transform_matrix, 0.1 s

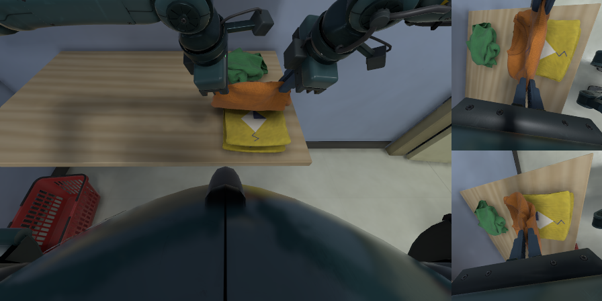R 446 -133 947, 46 17 -87, -88 -1 -47, 7. L 441 4 946, 45 -19 -87, -89 1 -46, 6. Base. Head 0 55. Camera 101 0 1183, 57 0 -82, 0 -100 0
right matrix: 0.089 -0.883 0.461 0.446 -0.985 -0.010 0.173 -0.133 -0.148 -0.470 -0.870 0.947; gripper: 0.007
left matrix: -0.094 -0.888 0.451 0.441 -0.982 0.008 -0.188 0.004 0.164 -0.461 -0.872 0.946; gripper: 0.006
base: 0.000 0.000 0.000
head: -0.002 0.961

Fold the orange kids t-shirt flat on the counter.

right matrix: 0.090 -0.882 0.463 0.460 -0.985 -0.010 0.173 -0.125 -0.148 -0.471 -0.869 0.971; gripper: 0.006
left matrix: -0.094 -0.885 0.455 0.455 -0.982 0.007 -0.188 0.012 0.163 -0.465 -0.870 0.970
